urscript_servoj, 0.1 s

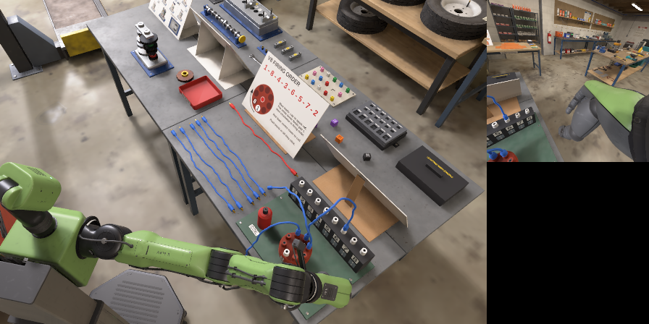R joints 110 91 63 -112 7, 46 -783 1222, 41 -7 -91, -14 -99 1, 16, tips 15 25 124, 15 69 126, 6 43 74, -10 40 66. Torso joints 601. Base. Camera -263 -614 2113, 57 11 -81, 19 -98 0
servoj([1.9248, 1.5937, 1.0991, -1.9591, 0.1242])
rq_move(213)
set_thumb([0.015, 0.025, 0.124])
set_index([0.015, 0.069, 0.126])
set_middle([0.006, 0.043, 0.074])
set_ring([-0.010, 0.040, 0.066])
set_torso([0.601])
set_base([0.000, 0.000, 0.0000])

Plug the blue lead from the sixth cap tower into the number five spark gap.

servoj([1.8226, 1.5008, 1.0528, -1.9609, 0.1559])
rq_move(212)
set_thumb([0.015, 0.026, 0.124])
